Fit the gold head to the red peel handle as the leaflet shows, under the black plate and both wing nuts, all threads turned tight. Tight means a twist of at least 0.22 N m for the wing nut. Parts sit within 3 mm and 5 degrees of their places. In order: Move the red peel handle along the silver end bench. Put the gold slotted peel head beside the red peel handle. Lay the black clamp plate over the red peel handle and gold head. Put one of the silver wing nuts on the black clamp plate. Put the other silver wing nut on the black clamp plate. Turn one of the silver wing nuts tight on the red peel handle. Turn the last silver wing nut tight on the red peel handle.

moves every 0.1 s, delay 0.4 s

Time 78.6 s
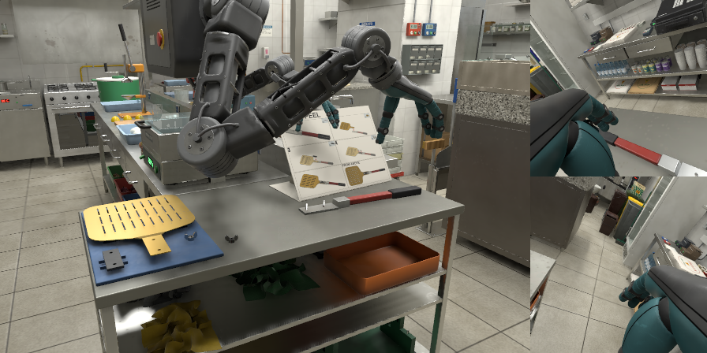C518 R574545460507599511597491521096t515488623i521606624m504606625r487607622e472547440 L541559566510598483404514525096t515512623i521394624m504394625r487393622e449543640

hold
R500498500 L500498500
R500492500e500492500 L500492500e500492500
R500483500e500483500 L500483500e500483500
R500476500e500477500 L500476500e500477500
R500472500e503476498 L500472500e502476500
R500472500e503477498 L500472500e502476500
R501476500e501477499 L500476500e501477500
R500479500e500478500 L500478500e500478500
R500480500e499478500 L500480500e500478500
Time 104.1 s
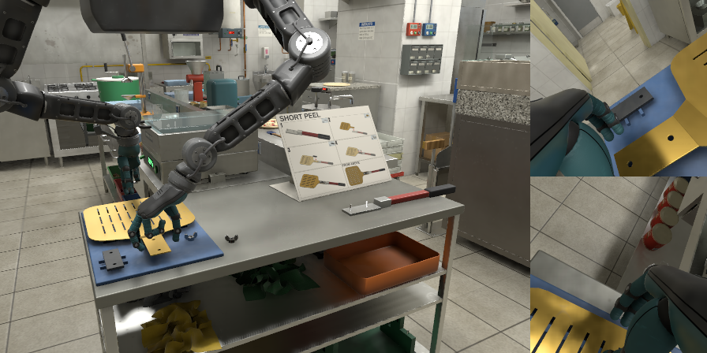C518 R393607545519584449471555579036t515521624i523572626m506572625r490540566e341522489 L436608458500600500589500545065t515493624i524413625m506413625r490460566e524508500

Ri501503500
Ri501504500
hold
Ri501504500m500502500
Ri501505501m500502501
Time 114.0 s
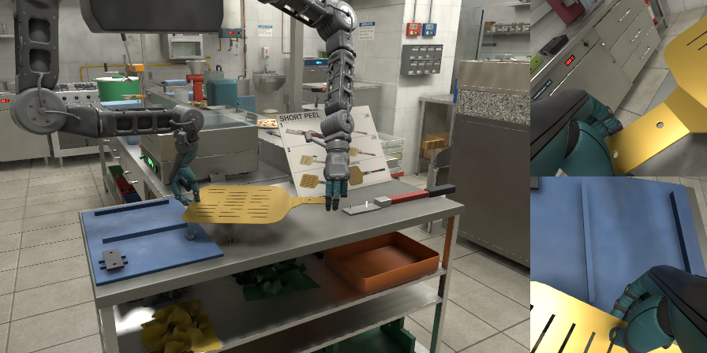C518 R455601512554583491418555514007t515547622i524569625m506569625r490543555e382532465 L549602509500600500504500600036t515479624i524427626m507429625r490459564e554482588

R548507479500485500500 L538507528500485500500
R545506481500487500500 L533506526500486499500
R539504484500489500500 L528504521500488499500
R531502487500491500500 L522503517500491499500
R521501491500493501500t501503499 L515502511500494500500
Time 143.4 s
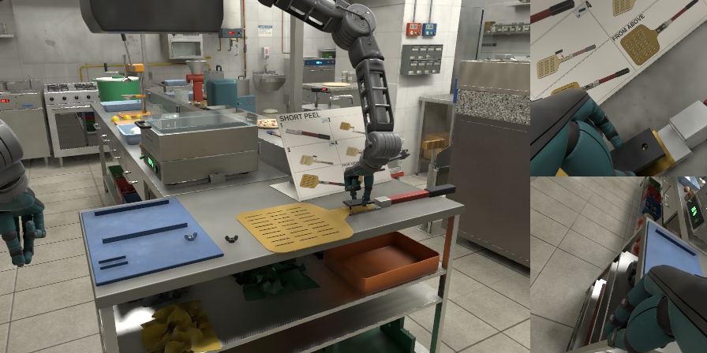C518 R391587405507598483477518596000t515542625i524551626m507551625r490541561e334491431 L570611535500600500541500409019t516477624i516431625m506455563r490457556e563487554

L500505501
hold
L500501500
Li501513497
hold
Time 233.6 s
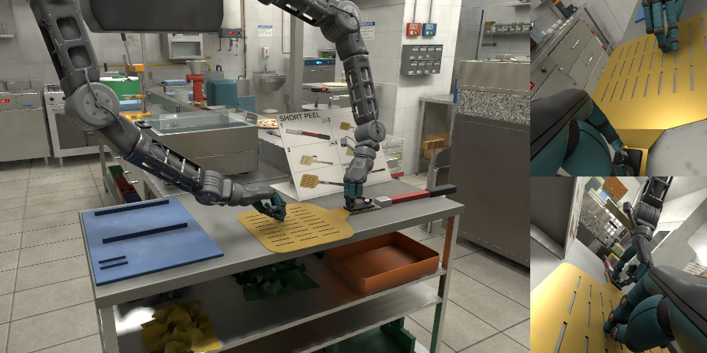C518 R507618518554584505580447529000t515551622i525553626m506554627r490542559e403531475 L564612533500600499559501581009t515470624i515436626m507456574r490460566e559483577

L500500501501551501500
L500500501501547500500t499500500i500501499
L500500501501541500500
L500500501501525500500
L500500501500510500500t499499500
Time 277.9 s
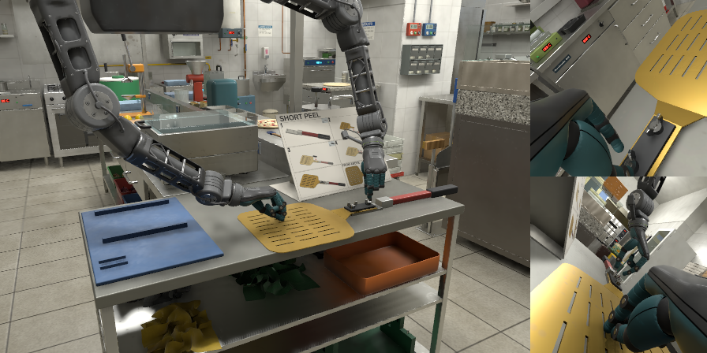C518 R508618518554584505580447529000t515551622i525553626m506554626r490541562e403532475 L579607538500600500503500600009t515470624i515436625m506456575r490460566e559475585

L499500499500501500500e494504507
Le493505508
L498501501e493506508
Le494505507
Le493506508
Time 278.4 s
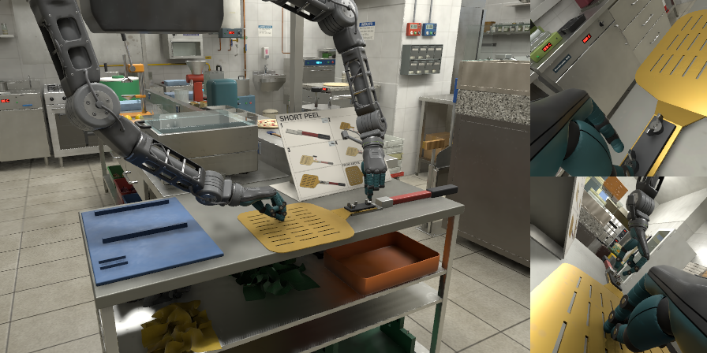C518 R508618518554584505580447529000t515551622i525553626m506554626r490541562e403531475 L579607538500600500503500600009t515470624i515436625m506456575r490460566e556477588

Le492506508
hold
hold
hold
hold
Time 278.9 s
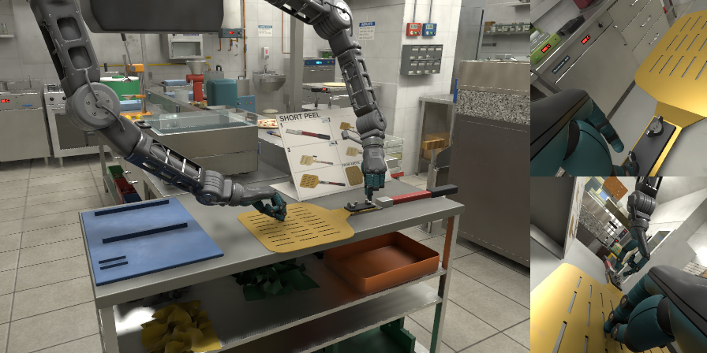C518 R508618518554584505580447529000t515551622i525553626m506554626r490541562e403531475 L578607538500600500504500600009t515470624i515436625m506456575r490460566e552480592

L499507500500497500500
L499512500500496500500
L499515500500503501500
L500513500500516500500
L500508500500535500500
L499503501500550500500
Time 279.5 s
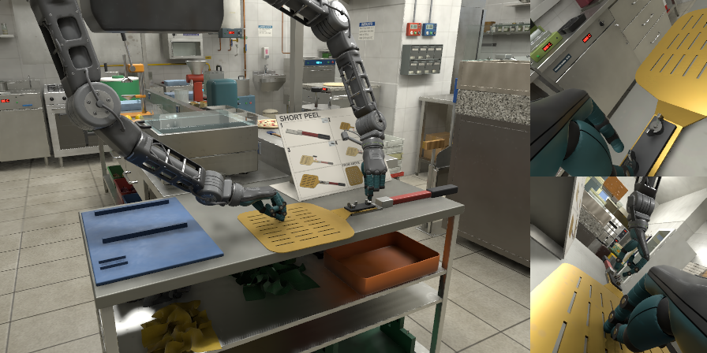C518 R508618518554584505580447529000t515551622i525553626m506554626r490541562e403531475 L578609538500600500500500600009t515470624i515436625m506456575r490460566e551483593

L500500501501559500500
L499500501501561500500
L499500501501562501500
L499500501501561501500t499496499i500502499
L500500500501561501500t500491498i501507498m500501497r500500498
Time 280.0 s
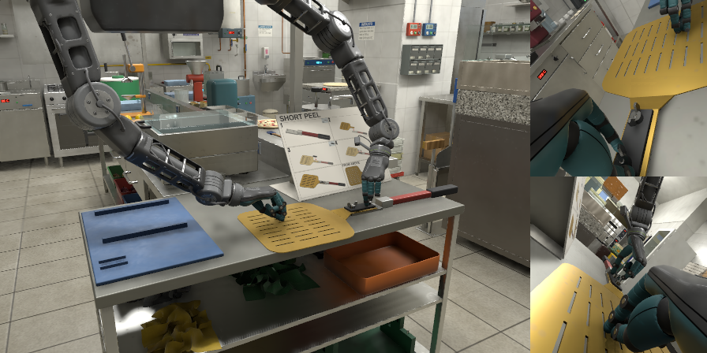C518 R508618518554584505580447529000t515551622i525553626m506554626r490541562e403531475 L578613538501600499559500581010t516471624i515436625m506456575r490460566e553491582

L500499500501561500500t500487496i502511497r500500497
L499499500501562500500t500485496i502513497m500500497
L498500501501562501500t500487496i502510497m500500497r500500497
L499500501501562501500t500489497i501507498m500500497r500500497
L498500501500562501500t500493498i501504499m500500497
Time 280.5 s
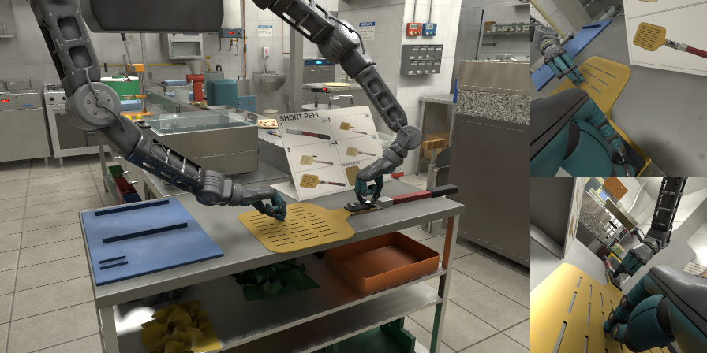C518 R508618518554584505580447529000t515551622i525553626m506554626r490541562e403531475 L578613538501600500599499488006t516468624i516439624m507457572r490460564e555497564

L498500502500561501500t499495499i500501500m500500497r500500497
L499500502500561501500t499497499i499500500m500500497r500499498
L499501501501561500500t499498499i500499500
L498500501500553500500t499499500i500499500m499500500r500499501
L498498501500513500500t499499500i500499500m500500502r500500502
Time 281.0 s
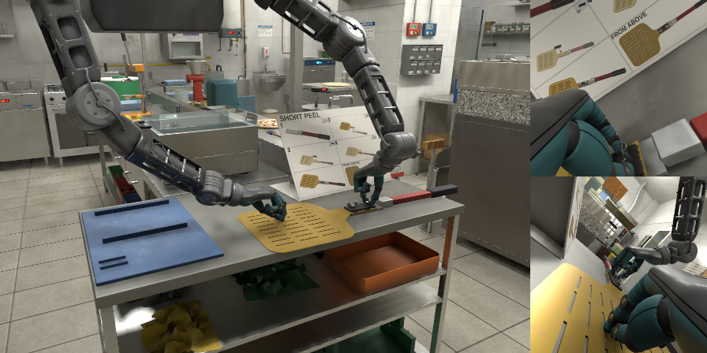C518 R508618518554584505580447529000t515551622i525553626m506554626r490541562e403531475 L578612538500600499537499407005t517468624i516440625m507456568r490460560e558494561

L498495502500469500500t498500500i500499500m500500503r500500503
L498493500500442500500t498501500i500498501m500500503r500501506
L498491500500436500500
L499491500500436500500m500500502
L499492499500436500500m500500502
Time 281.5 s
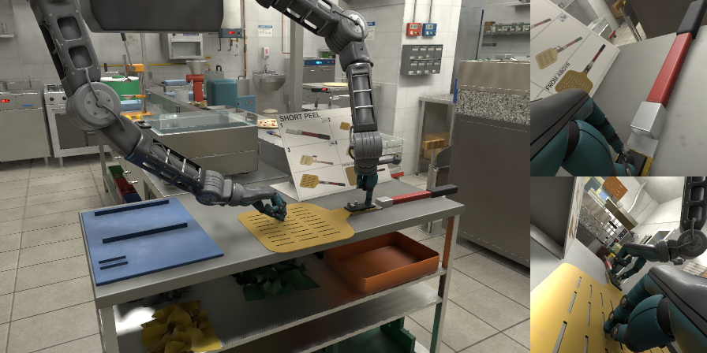C518 R508618518554584505580447529000t515551622i525553626m506554626r490541562e403531475 L578612538501600500493500400007t516469624i516438625m507456568r490459560e559491563

L499494500500436500500m500500502r500500501
L500496500499436500500m500500502
L500498501499437500500i499500500m500500502
L500500500499436499500m500500502
L499500500500436500500
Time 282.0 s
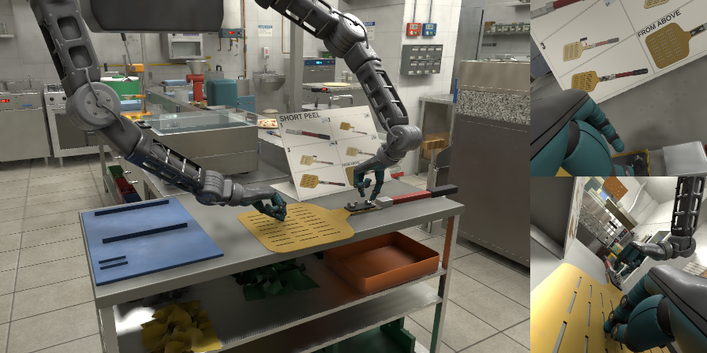C518 R508618518554584505580447529000t515551622i525553626m506554626r490541562e403531475 L578608538500600501586500449009t515470624i516436626m506457571r490460566e558493564

L500500500500436500500
L500500500499436500500
L500500500499437499500
L500500500499439499500
L500500500499444499500
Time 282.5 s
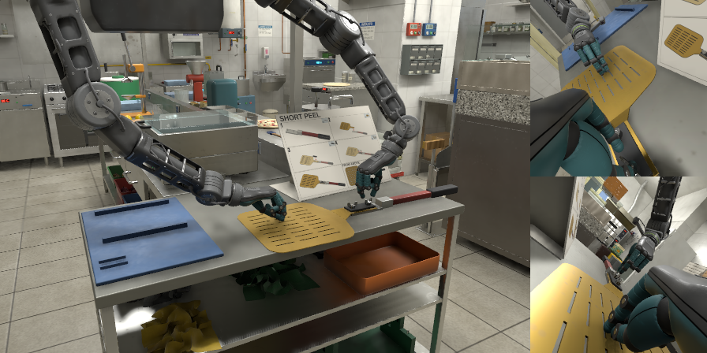C518 R508618518554584505580447529000t515551622i525553626m506554626r490541562e403531475 L578607538500600501584500554009t515470624i515435626m507457574r490460566e556489578

L499501502500464500500
hold
hold
L499501500500500500500
hold
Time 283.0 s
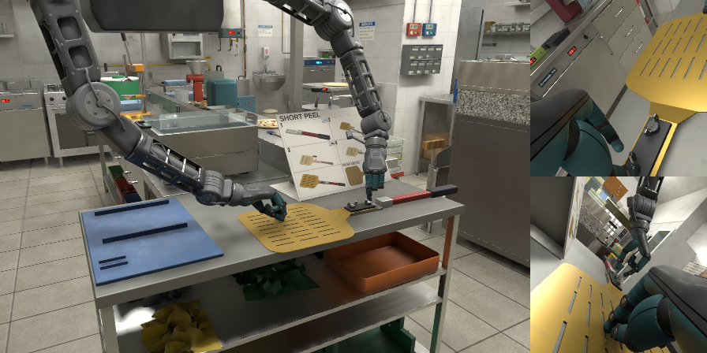C518 R508618518554584505580447529000t515551622i525553626m506554626r490541562e403531475 L578607538500600500506500600009t515470624i515435626m507457574r490460566e553480591

L499500500
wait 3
L500506501500499500500
L501512502500498500500
L500515501500498500500
L500512500500502499500
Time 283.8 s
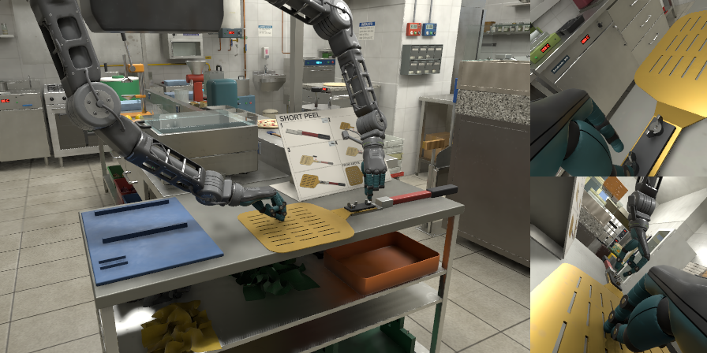C518 R508618518554584505580447529000t515551622i525553626m506554626r490541562e403531475 L578607538500600500504500600009t515470624i515435626m507457574r490460566e553480591

L499507500500516500500
L499503501500533500500
L501500500500548500500
L499500501500557500500
L499500501501562501500
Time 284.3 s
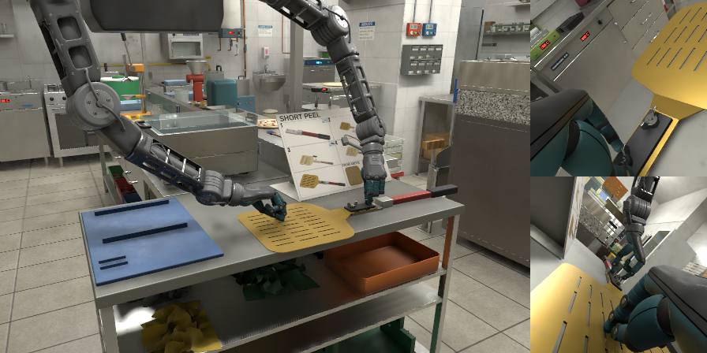C518 R508618518554584505580447529000t515551622i525553626m506554626r490541562e403531475 L578612538500600500510500600009t515470624i515435626m507457574r490460566e552485589

L499500501501563501500i500501499
L500500501501558501500t499500500
L500500501501550500500i500502499
L500500501501531500500
L499500501501513500500t498500500
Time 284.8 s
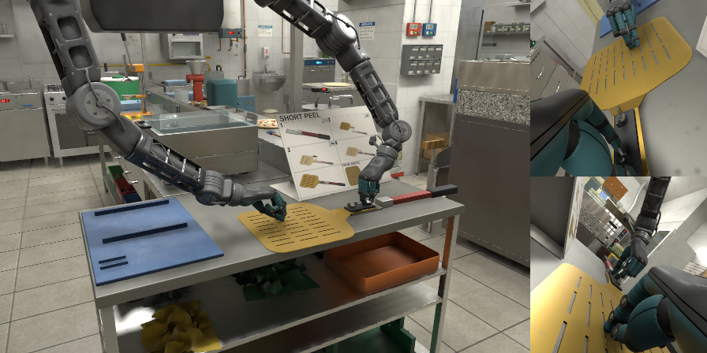C518 R508618518554584505580447529000t515551622i525553626m506554626r490541562e403531475 L578612538500600499587500549010t516471625i515435626m507457574r490460566e555494574

hold
Lt499499500i500502500
hold
hold
hold
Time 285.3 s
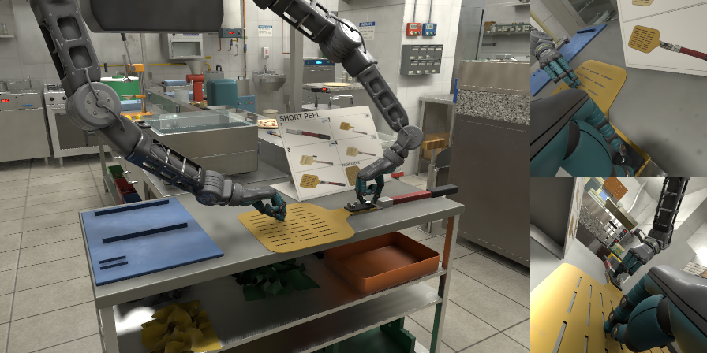C518 R508618518554584505580447529000t515551622i525553626m506554626r490541562e403531475 L578612538500600500600500504010t515471625i515436625m507457574r490460566e556496566

Lt500493500i501506500
hold
Lt500496500i500504500
L500500500500503500500t501489496i502511496m500500499r500500499
L499501501500515501500t503479491i504521491m500500497r500500497
L499501501500530501500t503471487i505528487
L499500501500541501500i505525488m500500497r500500497
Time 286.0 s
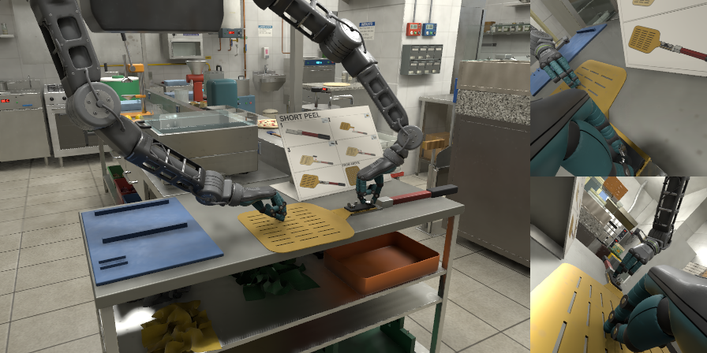C518 R508618518554584505580447529000t515551622i525553626m506554626r490541562e403531475 L578612538500600500600500504006t515468626i515437626m507457574r490460566e556496566

L499500502500545500500t504473489i504525489m500500497r500500497
L498501502501546500500m500500497
L498501502501547500500m500500497r500500497
L499501502501547501500
L499501502501547501500m500500497r500499497
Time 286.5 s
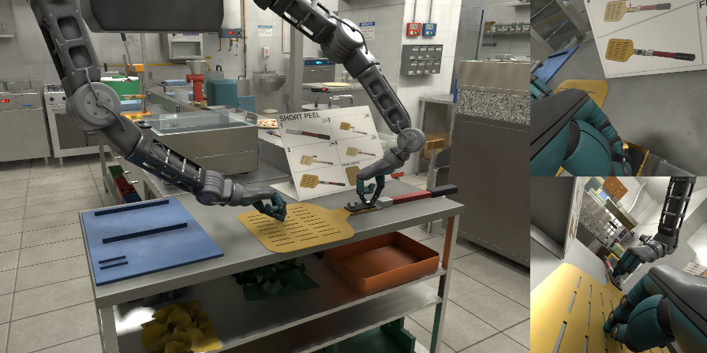C518 R508618518554584505580447529000t515551622i525553626m506554626r490541562e403531475 L579612538500600499592500462002t514465624i516441625m507456570r490460563e557496561

L499501502501547500500
L499501503500547500500
L500501503500547500500t498478491i503520491m500499498r500499498
L501501502500546500500t495483494i502514494r500499499
L501501502501539500500t493489496i502509497m500499500r500499500
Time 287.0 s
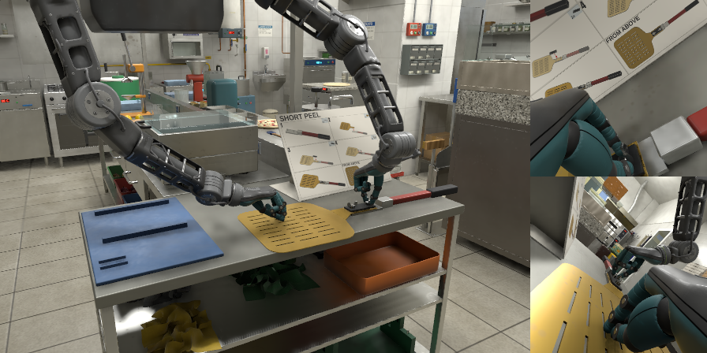C518 R508618518554584505580447529000t515551622i525553626m506554626r490541562e403531475 L578612538500600500535500407002t518466624i516441625m507456566r490459558e559493560

L501501502500530500500t491491497i501507497m500501502r500500502
L501501501500517500500
Lt494491497i502509497m500501503r500501503
hold
hold
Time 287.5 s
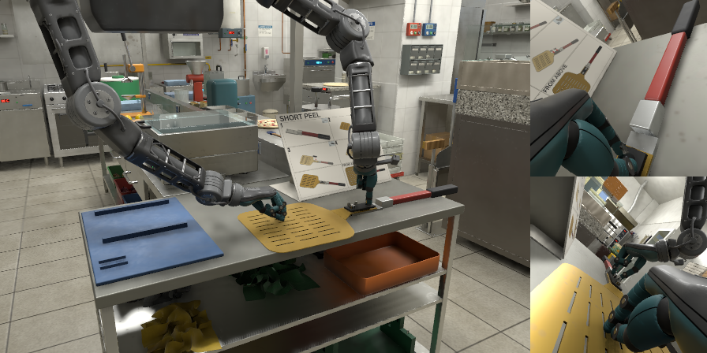C518 R508618518554584505580447529000t515551622i525553626m506554626r490541562e403531475 L578612538500600500462500407003t522466624i516440625m507455564r490458557e560489564

hold
L500500500
hold
hold
hold
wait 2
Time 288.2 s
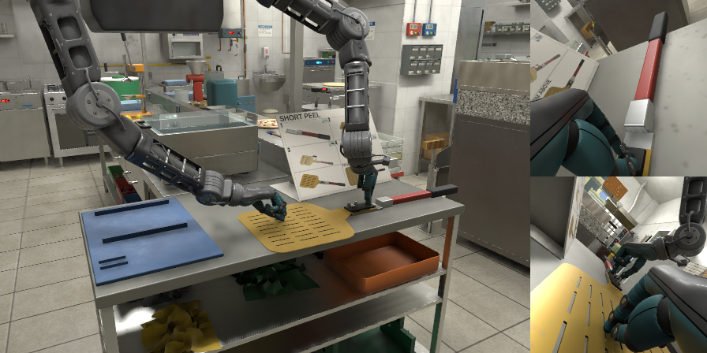C518 R508618518554584505580447529000t515551622i525553626m506554626r490541562e403531475 L578612538500600500454500411002t523465624i516440625m507456568r490459560e560489564

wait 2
L501500501t495494498i501507498
Lt498498500i500502500
L502500501t500501500i500499500
L501499501t500503500i500496500
L501495501t499503500
L501491501
L501488500
L500488499
Lt499501500
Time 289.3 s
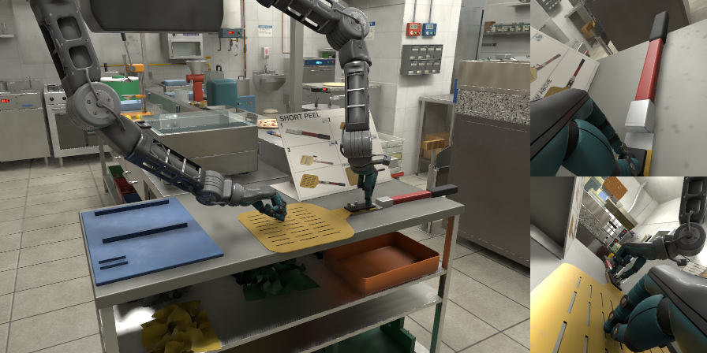C518 R508618518554584505580447529000t515551622i525553626m506554626r490541562e403531475 L578612538500600500454500411007t524468624i515437625m507456568r490459560e561488565

L498498500t496502500m500500502r500501503
Lt494503500i499499500m500500505r500501504
L499500501t494502500m499500505r500501504
Lm499501503r500500503
Lt498501500m499500502
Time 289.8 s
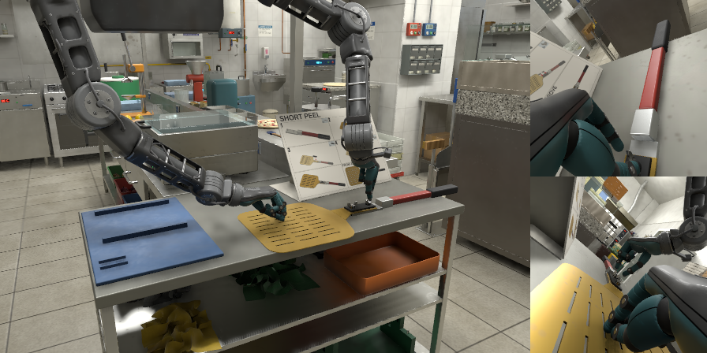C518 R508618518554584505580447529000t515551622i525553626m506554626r490541562e403531475 L578607538500600500453500412009t522470624i516435625m507456568r490459561e562485567

hold
Lt499501500m500499501
hold
R495506499t500495501i498497498m500497497r500500501 L499496500t499513500i500487500
R495499499t500482503i500509500m500509499r500499502 L499489500t500524500i500476500
R493486500t500468503i500522500m500522499r500499504 L498478500500500499500t500522500i500478500
R491470500500500502500t500468504i501525500m500526500 L496468500500500498500t500514500
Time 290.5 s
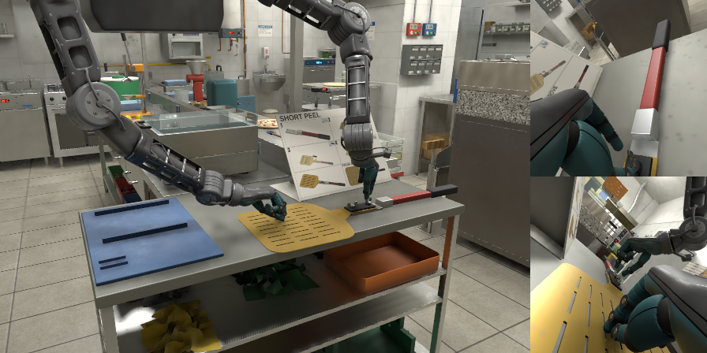C518 R508618518554584505580447529000t515551622i525553626m506554626r490541562e403531475 L578607538500600500453500412012t516473624i515434625m506457574r490460566e562485567

R487463498501500502500t500470501i499519499 L494463501500500497500
R483463495501500502500t500487500 L491466501500500496500
R478468492500500503500e448496556 L489471501499500495500
R470472490500500504500t500500499e453490551 L486473501499500494500
R465475486500500505500t500501500e458487538 L484475502499500493500
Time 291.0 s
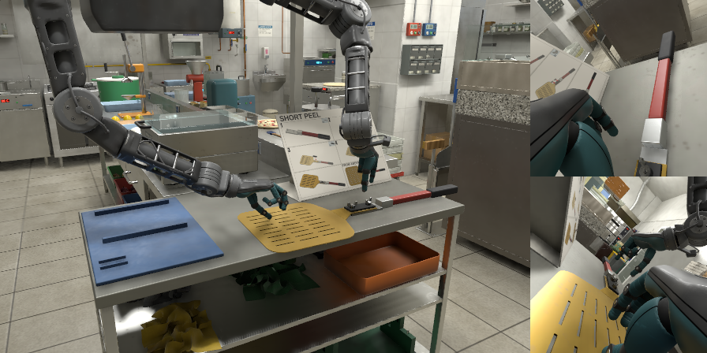C518 R504608518551586505582450529044t515519625i525577626m506578625r490540566e388534480 L577595539503600500453501412049t515497624i515410625m506456574r490460566e563477573

R463478487501500505500e461486527 L482478501499500492500
R465482489501500505500e467487517 L483483502500500492500
R474487492501500504500e476490510 L488488501500500494500
R483491494e484493505 L492492500500500496500
R493496498 L496496501
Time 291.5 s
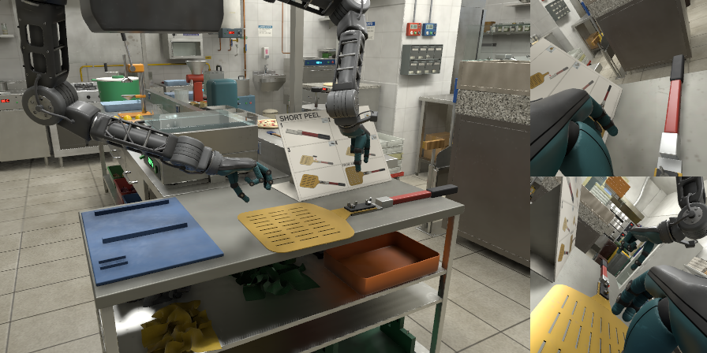C518 R488594513545589506585456529052t515513624i524580625m506581625r490540566e364529502 L570581539514599498454505411049t515497624i515410625m506456574r490460566e563471578

hold
hold
R501500500
hold
hold
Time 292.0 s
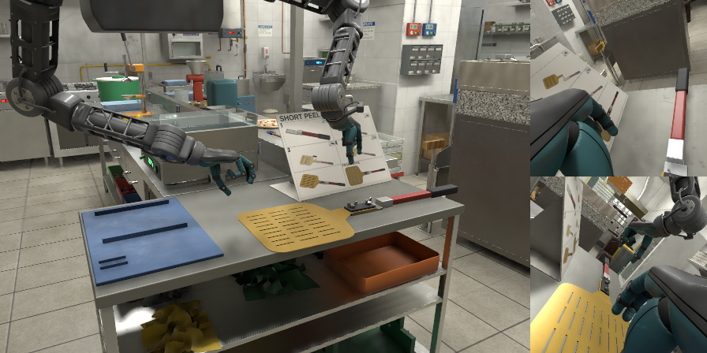C518 R480590511541591507586459529052t515513625i524580625m506581625r490540566e357526505 L566577540520598498454508411049t515497624i515410625m506456574r490460566e563470579

R500500500
hold
hold
hold
hold
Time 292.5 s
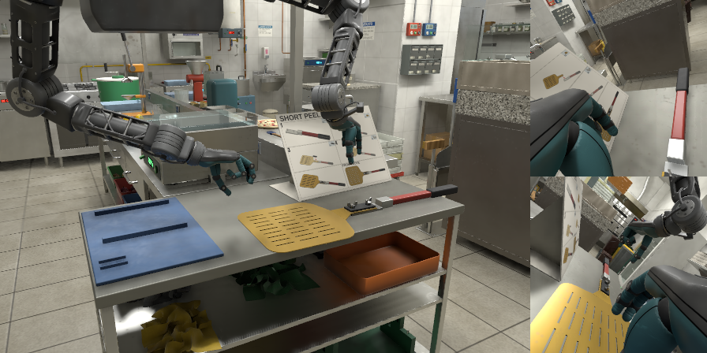C518 R480590511541591507586459529052t515513625i524580625m506581625r490540566e357526505 L567577540520598498454508411049t515497624i515410625m506456574r490460566e563470579

hold
hold
hold
hold
hold
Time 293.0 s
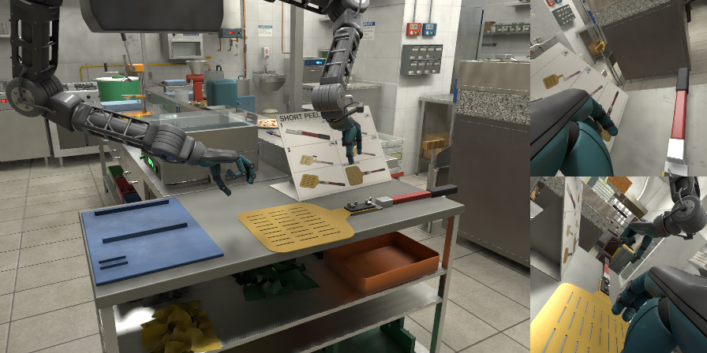C518 R480590511541591507586459529052t515513625i524580625m506581625r490540566e357526505 L567577540520598498454508411049t515497624i515410625m506456574r490460566e563470579

done
